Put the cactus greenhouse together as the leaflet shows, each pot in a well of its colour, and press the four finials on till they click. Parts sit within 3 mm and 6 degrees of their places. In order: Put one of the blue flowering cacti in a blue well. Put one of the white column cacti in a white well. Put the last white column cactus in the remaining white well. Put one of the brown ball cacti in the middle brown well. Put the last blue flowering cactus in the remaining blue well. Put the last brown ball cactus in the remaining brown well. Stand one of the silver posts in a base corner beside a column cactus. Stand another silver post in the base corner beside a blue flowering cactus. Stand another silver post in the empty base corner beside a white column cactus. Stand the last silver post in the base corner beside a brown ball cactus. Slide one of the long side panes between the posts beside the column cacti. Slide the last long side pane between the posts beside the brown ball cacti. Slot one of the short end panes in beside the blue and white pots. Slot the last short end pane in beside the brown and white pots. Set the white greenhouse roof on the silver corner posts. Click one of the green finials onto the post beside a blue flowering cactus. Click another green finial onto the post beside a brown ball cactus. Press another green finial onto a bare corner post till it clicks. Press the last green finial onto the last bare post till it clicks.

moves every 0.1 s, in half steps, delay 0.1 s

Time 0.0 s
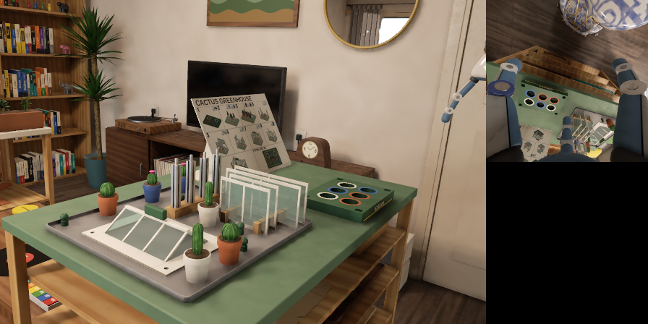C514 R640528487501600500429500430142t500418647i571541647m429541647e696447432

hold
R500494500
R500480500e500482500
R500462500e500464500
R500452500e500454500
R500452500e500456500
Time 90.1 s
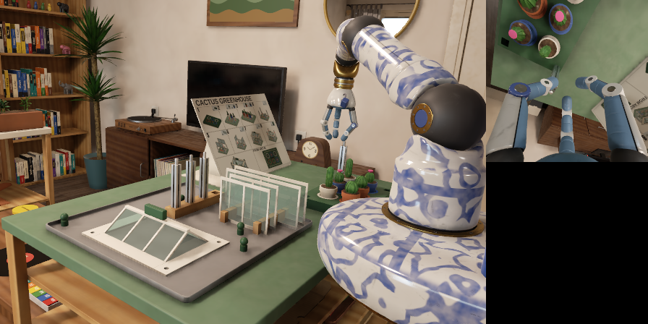C514 R569556570498600502421497561032t500476647i520512646m479512646e560481489

R398498444
R400498445
R400498445
R400500445e443482454
R400500445498498499500
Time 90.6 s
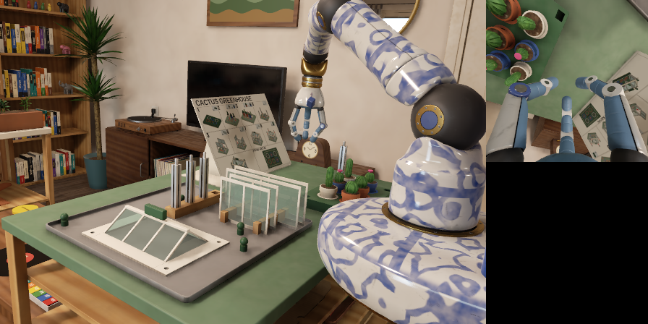C514 R545556557499600502421498561032t500476647i521512646m479512646e544472475

R400498445
R400498445
R400498445497500501500
R400498445
R402500446498500499500e458506460
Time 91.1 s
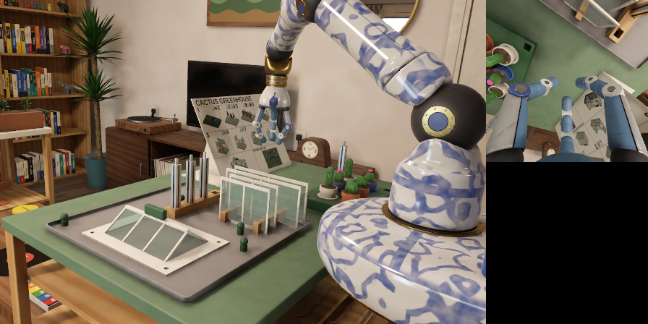C514 R518556542499600501420499560032t500476647i521512646m479512646e532469464

R400500445e457510462
R398500444e462510465
R401498444e466510467
R403498445e466516471
R409502450498498499500
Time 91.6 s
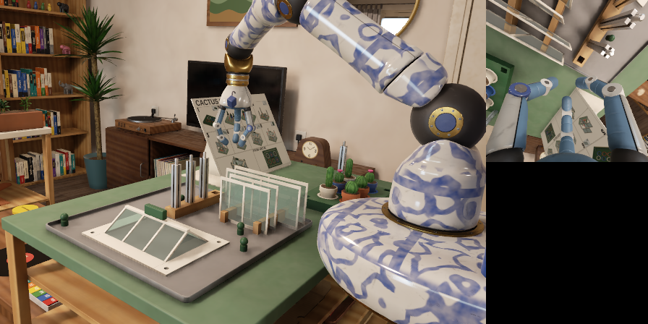C514 R489556526500600501420500560032t500476647i521512646m479512646e522472454

R426510460
R452514475499500502500
R479508488
hold
hold
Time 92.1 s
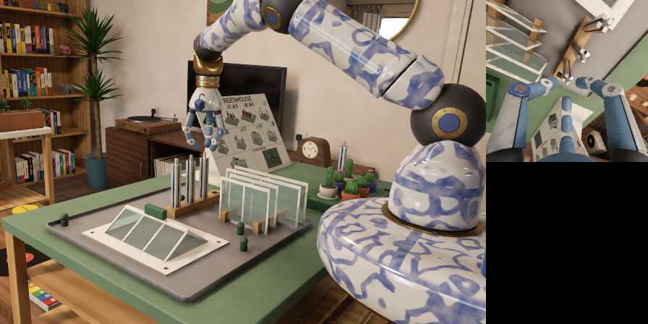C514 R478558520500600500420500560032t500476647i521512646m479512646e518476452

hold
hold
R500520500
R499542502
R499560502
R499566502
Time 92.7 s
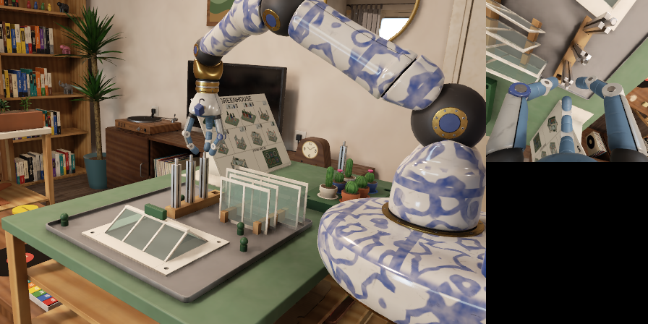C514 R478564520500600500420500560032t500476647i521512646m479512646e517479453

R500566500
R500558500
R500544500
R501530498
R500516500
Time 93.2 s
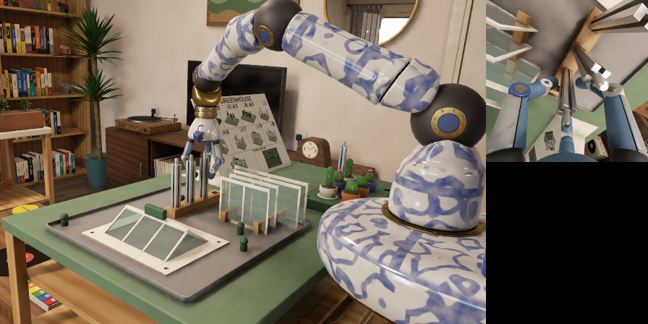C514 R478579520500600500420500560032t500476647i521512646m479512646e515485455

R500504500
hold
hold
R500500500t500505500i497498500m504498500
hold
Rt500505500m504498500
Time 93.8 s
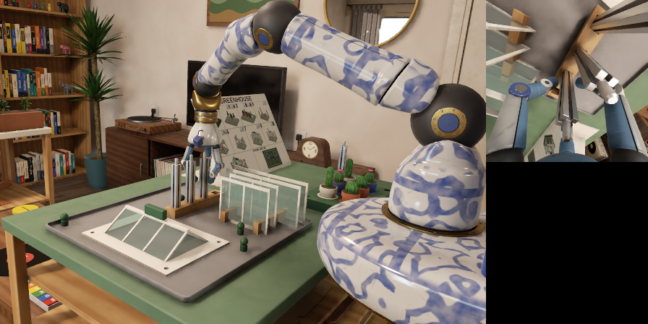C514 R478580520500600500420500560029t500478647i519512646m480511646e515485455

R500500500t500505500i497498500m504498500
Ri497498500m504498500
Rt500502500i497498500
Rt500503499i497498499m503498499
R500496500t500508496i492495496m509495495
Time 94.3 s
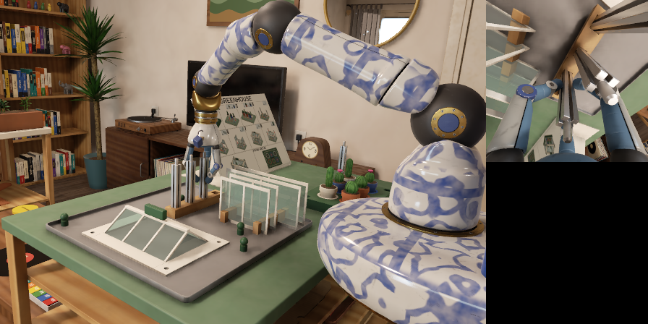C514 R478580520500600500420500560019t500484647i516509646m484509647e515485455

R500476500t500511494i488493493m513493492e499494495
R502450501t500509496i489494494m511494494e503482490
R501424498i489495494
R503406499t500509496i486494493m513493493
R510398503m514493493
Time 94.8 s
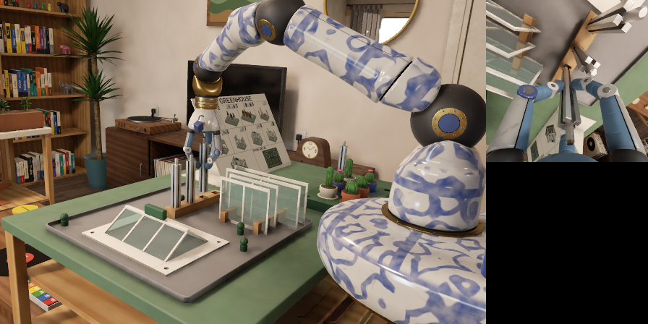C514 R478565520500600500420500560015t500487646i515508645m486507645e517479452

R524400507i487494493m513494493
R554422515t500508496i488494494
R582450521
R601478525t500507496i488495494m512495494e533462503
R605492525e531468506
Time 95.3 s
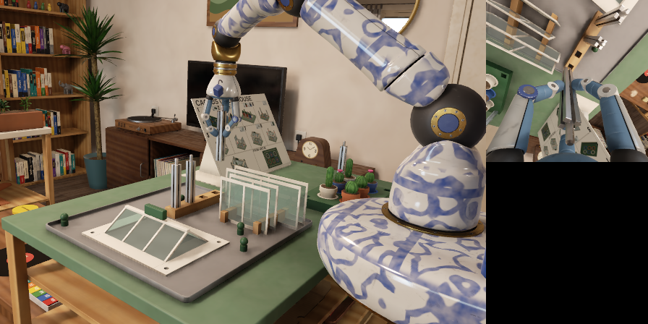C514 R494548524499600500420499560015t500487645i515508645m486508645e526466452

R607500526e533472512
R608500529m513494493e535476515
R608498529t500508496i486494493m514494493e536480518
R607498526i485494492m515493492
R607500526t500509496
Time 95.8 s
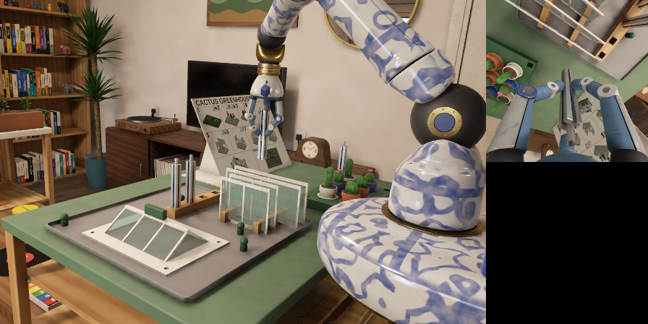C514 R522548531499600500420499560015t500487645i515508645m486508645e536460455

R607500526499498497500
R606498528
R606498528
R607498526t500508496i486494493m514494493
R607500526e534502529
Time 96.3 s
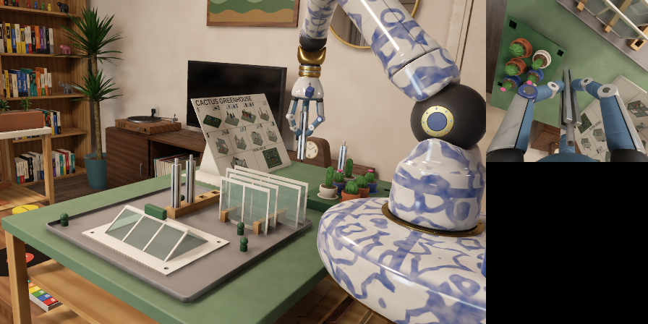C514 R554548539500600499419500559015t500487645i515508645m486508645e546457463

R607500526e533506530
R607500526t500507496i487495493m514495493e538508533
R609498527e542508535
R607498526e544512536
R607500526e546516536
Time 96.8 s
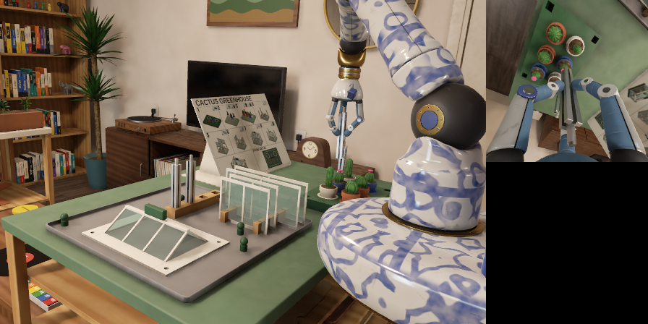C514 R579548546500600499419500559015t500487645i515508645m486508646e557460472

R607500526503500499500t500508496i485494492m515494492e550520538
R607498526
R607500526
R602514526
R592532525
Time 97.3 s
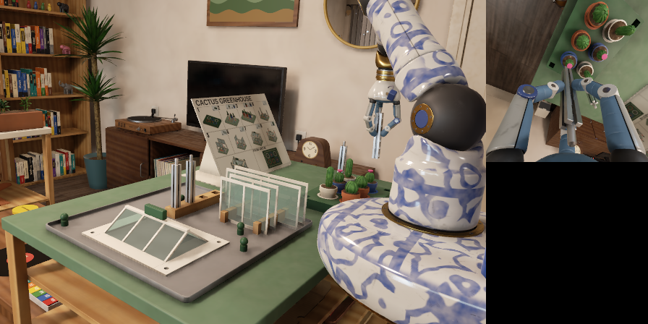C514 R608549553500600500419500559015t500487645i515508645m486508645e572467482

R562562517
R530584508
R510582503
R500564500
R498536499e492516509
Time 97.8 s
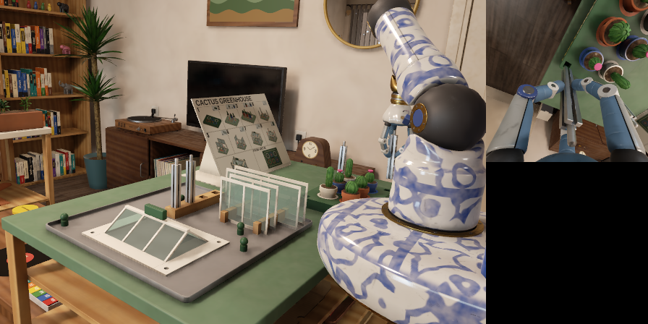C514 R617567555500600500419500559015t500487645i515508645m486508645e578476489

Ri484495492m516494492
hold
hold
hold
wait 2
R502514497502500504500
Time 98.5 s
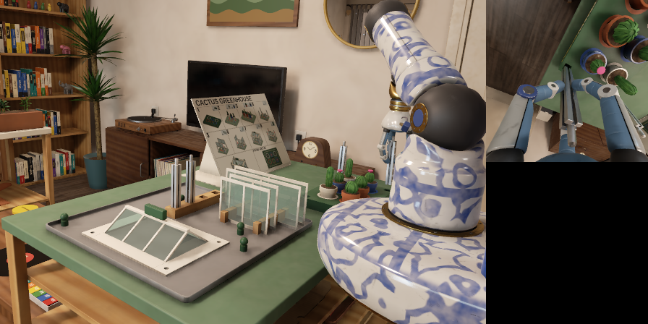C514 R617569555500600500419500559015t500487645i514509645m486508646e577477490

R502528497505500507500
R504530498506500506500
R501522498
Rt500507497m517494491
R500502500
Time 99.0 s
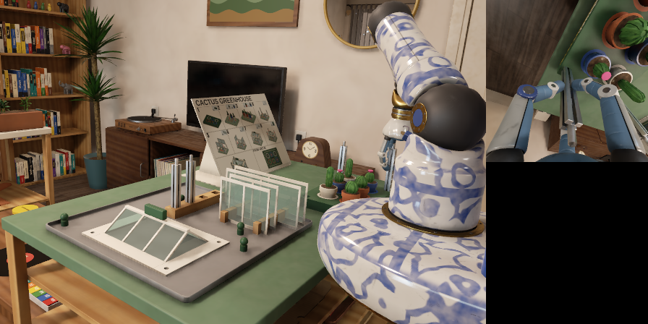C514 R617575555497600503419495559015t500487645i514509645m486508646e579478490

hold
hold
R500508500t500506497m516495492
R500518500
R500520500
R498518499
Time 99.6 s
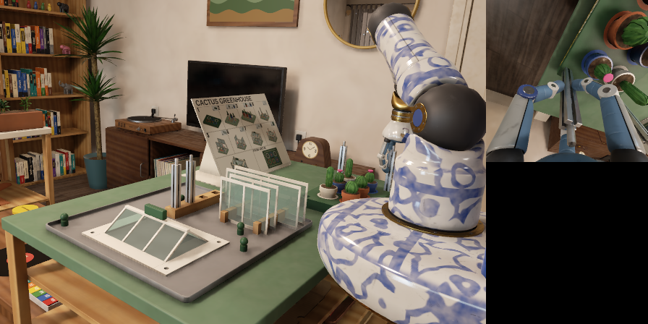C514 R617578555497600503419495559015t500487645i514509645m486508646e579479491

R498510499
R500504500
hold
Rt500505498i485495492
Rt500504498i488496494m512496494
R500500500t500501499i496499498m504499498
Rt500499500i501500500m499500500
R500498500t500499500i501501500m499501500
Rt500498500i501501500m499501500
R500500500t500498500i501501500m499501500
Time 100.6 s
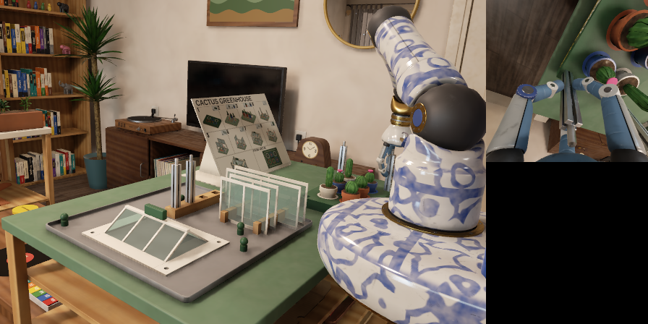C514 R617579555497600503419495559019t500485645i517510646m484509646e579480492

Rt500497500i503502500m497502500
Rt500497500
Rt500496500m499501500
R500484500t500494501i502501501m498501501
R500460500m498501500
R500436500t500496501m498501500
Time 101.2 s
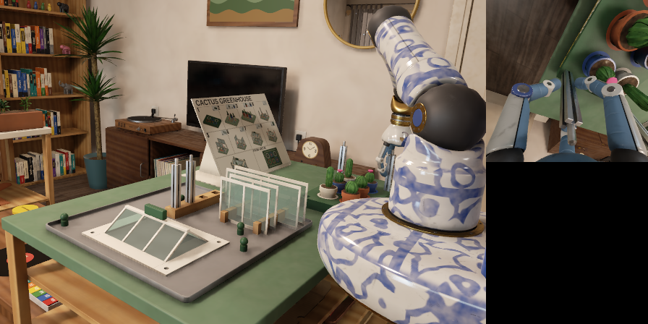C514 R617577555497600503419495559028t500479646i520512646m481511646e579478490

R499420497
R491418495500502500500i501500500e487466479
R474426490497508501500
R446448481497516501500
R419476472497524501500
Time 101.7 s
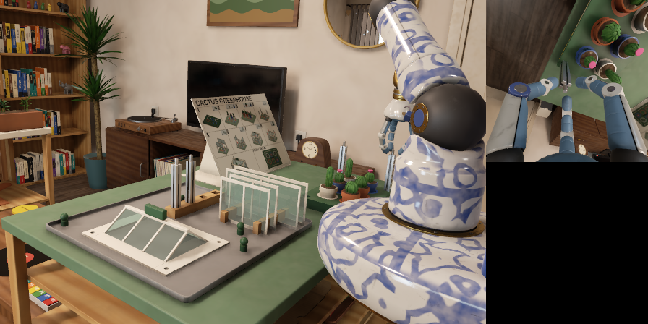C514 R611557552497600503423495564032t500476646i521512646m479512646e574468484

R402494465497528501500
R395500463497530501500
R395500463497530501500
R395500463497530501500e434482458
R397498462497530501500e434486458
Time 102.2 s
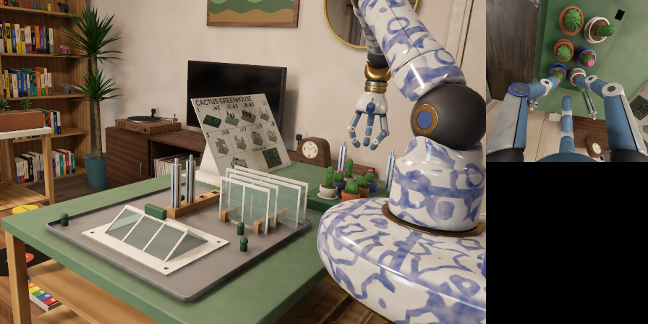C514 R587556544497600503441496580032t500476646i521512646m479512646e557460472

R397500462497530501500
R397500462497530501500
R395500463497530501500
R396500464497530501500
R396500464497530501500
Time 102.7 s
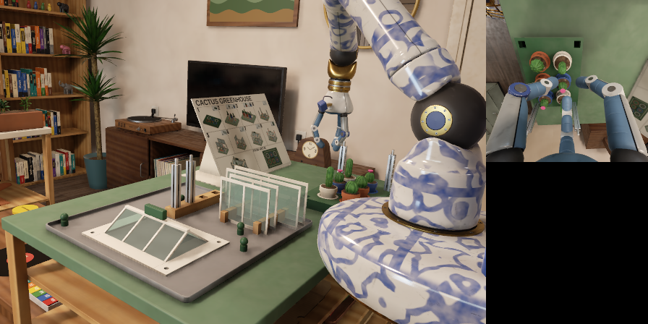C514 R559556534498600503466497594032t500476646i521512646m479512646e542458460

R397498462497530501500e450506455
R396498461497530501500
R396500461497530501500
R397500462497530501500
R397500462499532502500
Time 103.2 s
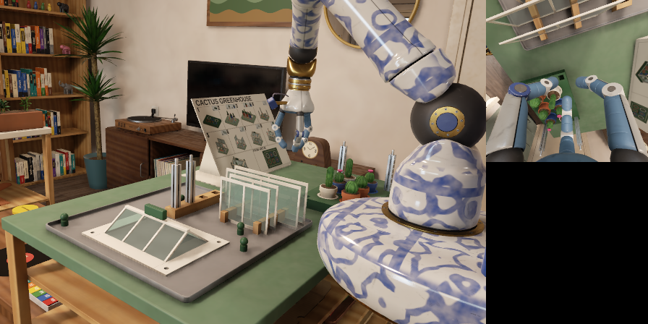C514 R531556524499600501493499600032t500476646i521512646m479512646e530460448

R397500462499532502500e457522459
R396500461497530501500
R396500464498530499500
R396500464500530500500
R397500462499530502500
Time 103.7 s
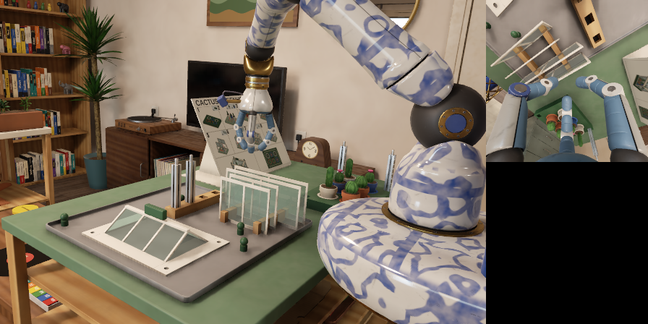C514 R501556513500600501524499597032t500476646i521512646m479512646e519466438

R397500462499530502500
R397500462499530502500
R397500462497530501500e467542481
R397498462497530501500
R409504466500526500500
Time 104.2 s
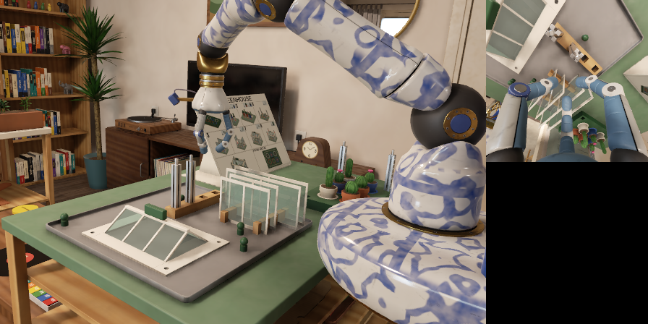C514 R476556504500600500548500588032t500476646i521512646m479512646e511477433

R430512474500522500500
R454512483499514502500
R481506494
R496502500501502503500
hold
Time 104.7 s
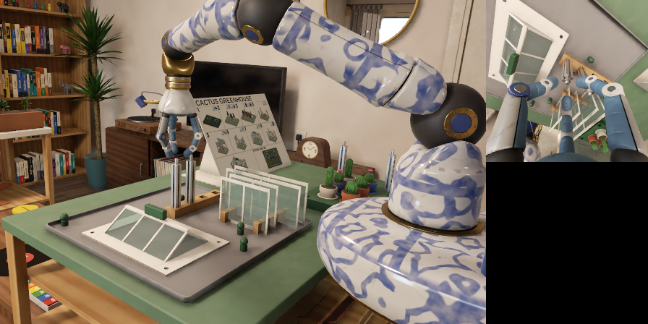C514 R462558499500600500560500580032t500476646i521512646m479512646e508482433

R502498501
R502498501
hold
hold
R500520500
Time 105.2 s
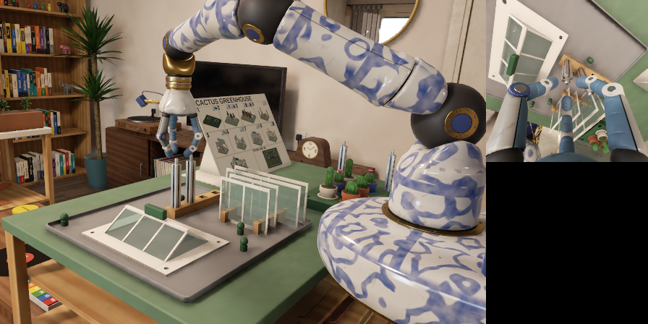C514 R463558499500600500560500580032t500476646i521512646m479512646e508482433

R502542501
R499558502
R499566502
R500566500e487534499
R502560501
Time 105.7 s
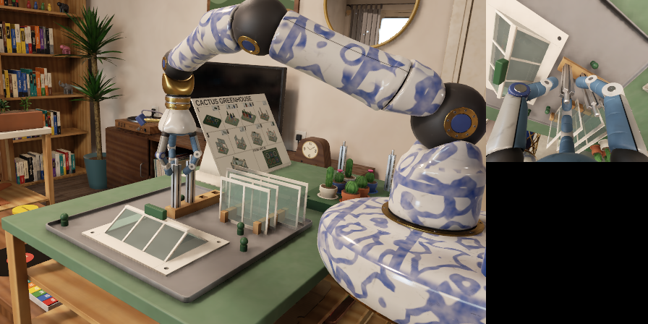C514 R462572499500600500560500580032t500476646i521512646m479512646e505488434

R502544501
R500530500
hold
R501504498
hold
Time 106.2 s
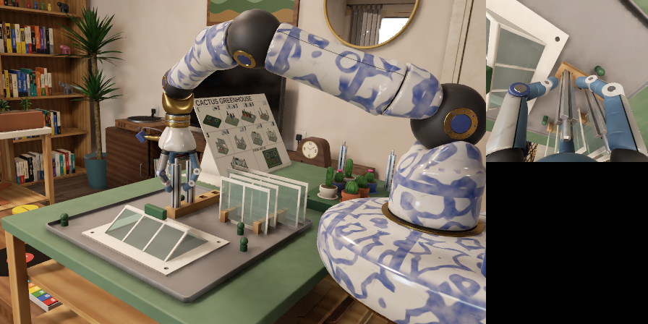C514 R463580499500600500560500580032t500476646i521512646m479512646e504492434

R500500500
Rt500503500i498499500m502499500
Rt500505500i496498500m504498500
R500500500
Rt500505500i496498500m504498500
Rt500504500i496498500m504498500
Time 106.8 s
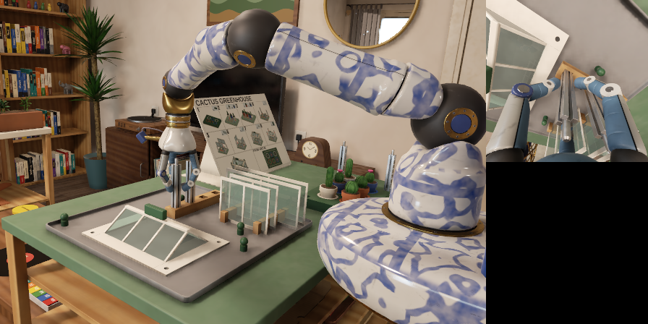C514 R463580499500600500560500580024t500480646i518510646m483510646e504492434

Rt500501500i499499500m501499500
Rt500505498i493496497m506496497
Rt500509495i488493493m512493493
R500496500t500512494i484491491m516491491
R502476501m515492492
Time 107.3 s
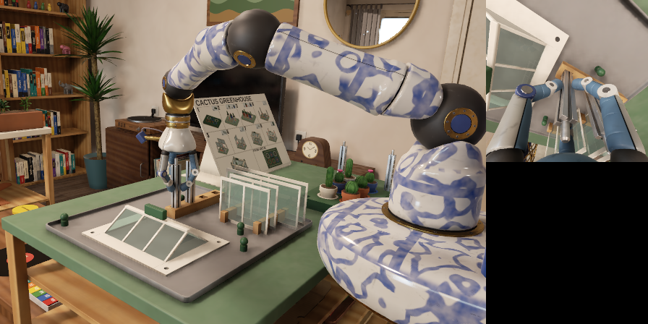C514 R462580499500600500560500580016t500485645i515508646m485508645e504492434

R502452501
R500428500
R500410500
R502400501i486493492m514493492
R508398502e518464497
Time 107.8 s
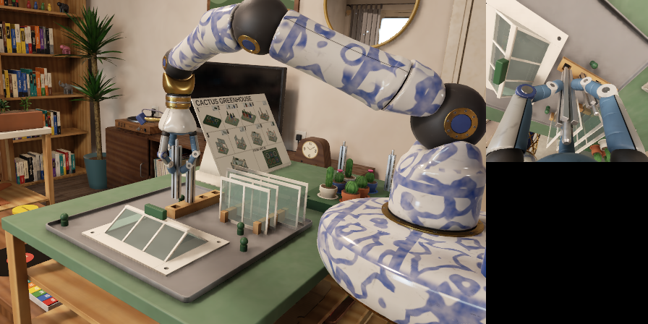C514 R463563499500600500560500580015t500485645i515507645m486507645e508482433

R526404510
R548416516
R575444526
R590472533501498498500
R597490537
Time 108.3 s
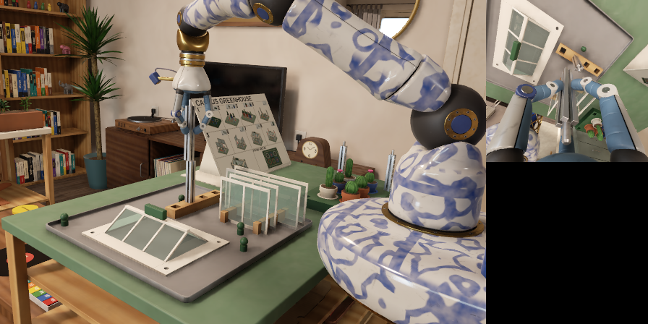C514 R475543504499600500560500580015t500485645i515507645m486507645e515470432

R601496537e521472507
R601500537e520478514
R599500536i485494493m515494493e522478517
R601500537e524480523
R603500538
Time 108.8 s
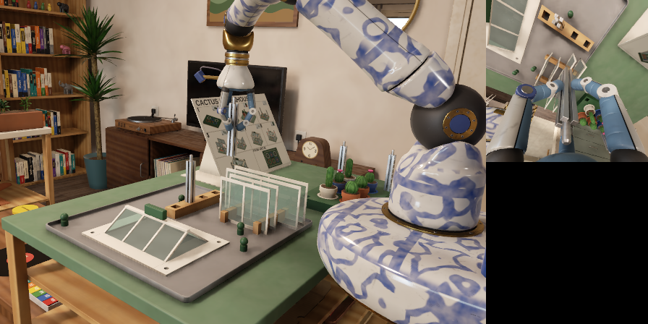C514 R504542514500600500559500581015t500486645i515508646m486508645e521463436

R599508536
R598516535498498499500
R593528535
R590542533
R584556530e506516542
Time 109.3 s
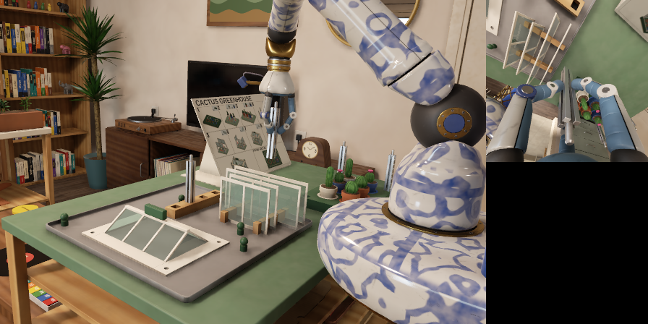C514 R527547523500600499558501581015t500486645i515508646m486508646e528461446

R578562528
R574566528
R570566526
R554558519
R534548510t500508496i484494492m515493492
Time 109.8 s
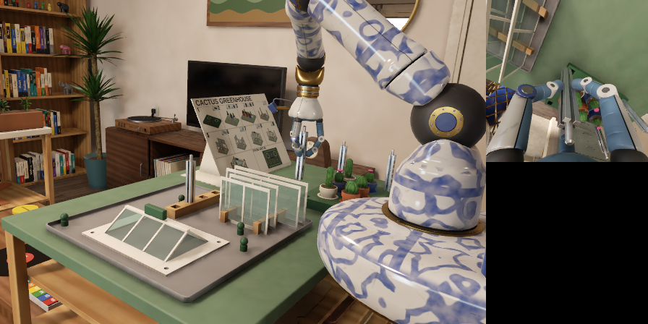C514 R548565530500600499558501581015t500486645i515508646m486508646e530468459

R516528504
hold
hold
hold
hold
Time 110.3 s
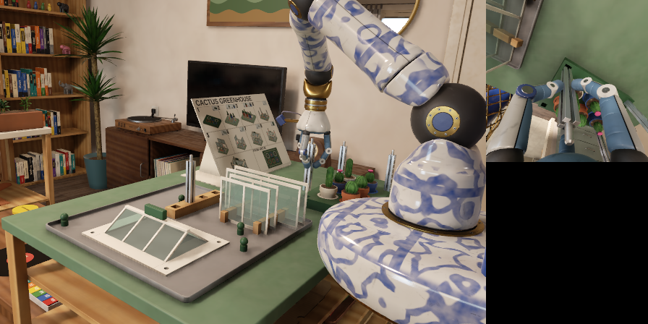C514 R550569531500600500558500581015t500486645i514508646m486508646e531469461

hold
Rm516494491
hold
hold
R498514499504502498500
R498526499506502494500
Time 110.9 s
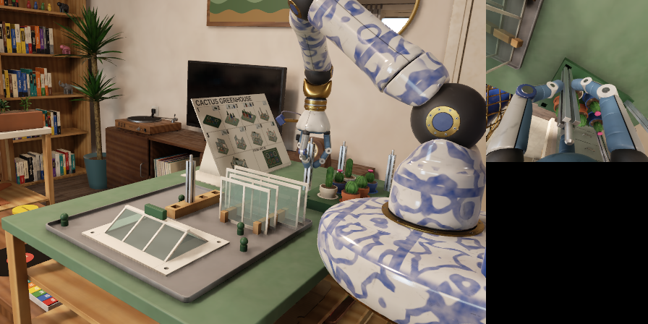C514 R550571531501600501559498581015t500486645i515508646m486508645e530469461

R498528499
R500522500
hold
R500502500
hold
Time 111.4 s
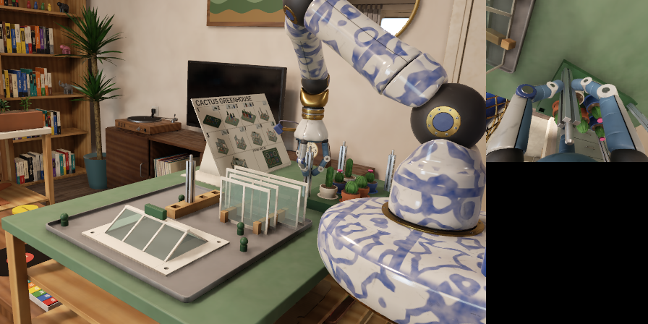C514 R550575531503600502559497581015t500486645i515508646m486508645e528471462

hold
R500508500
R500516500e493514505
R500520500
R500518500
hold
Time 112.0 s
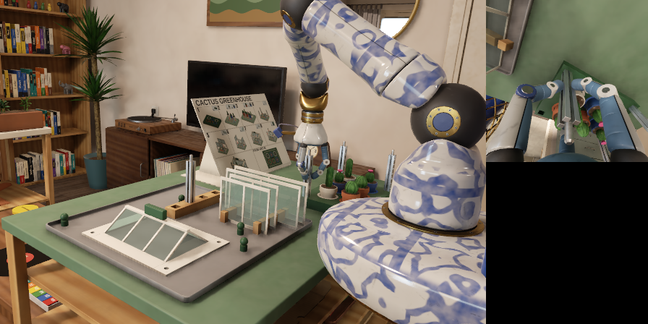C514 R550578531503600502559497581015t500486645i515508646m486508645e527474463

R500504500i483494491m516495491
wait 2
Rt500506498i487496494m512496494
R500498500t500502499i496498498m504498498
Rt500499500i501500500m499500500
Rt500499500i501500500m499500500
Rt500498500i501501500m499501500
Rt500498500i502501500m499501500
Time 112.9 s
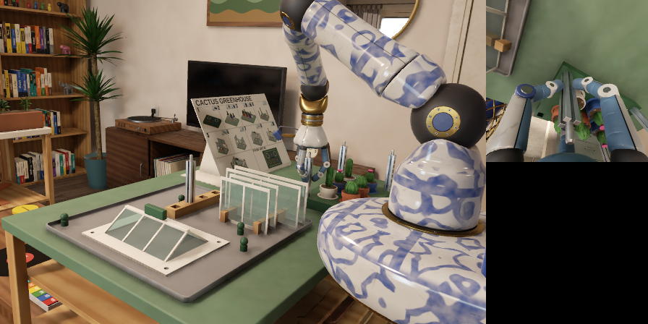C514 R550579531503600502559497581020t500484645i517509646m483509646e527474463

Rt500497500i502502500m498502500
Ri502501500
R500494500t500497500
R500472500t500496500i502501500m497502500
R501448498t500495501i502501500
R501426498i502501500m498501501
